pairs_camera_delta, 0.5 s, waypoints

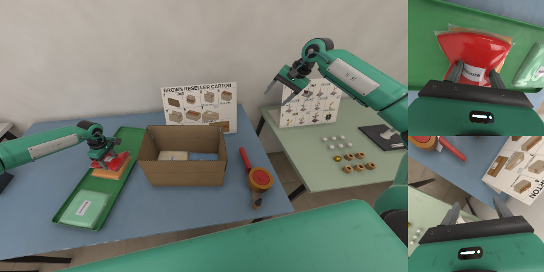R 316 -171 660, -28 53 80, -78 -61 13, 80. L -473 131 756, -1 75 67, -16 66 -74, 61. Base. Head -11 49. Camera 698, 0 -66 -75

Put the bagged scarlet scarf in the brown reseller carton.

R: position x=-1 y=-1 z=+0 rotation rx=+0.1 ry=-0.5 rz=+0.0 | L: position x=+1 y=+0 z=+6 rotation rx=-0.8 ry=-0.4 rz=-0.1 grip=-19 | base forward=+0 left=-1 turn_left=+0.0
